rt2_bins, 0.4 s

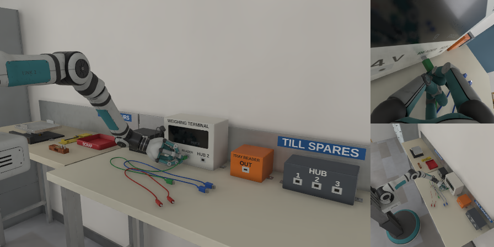R 800 -133 44, 41 -84 -35, -91 -34 -24, 17, tips 0 30 94, -4 1 129, 6 3 140, -11 5 145, 16 6 112. Base. Camera -189 -672 438, 87 45 -21, 46 -89 0

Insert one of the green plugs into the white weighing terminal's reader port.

0 133 128 129 128 128 128 251 128 128 128 128 128 128 128 128 128 128 128 128 128 128 128 128 128 128
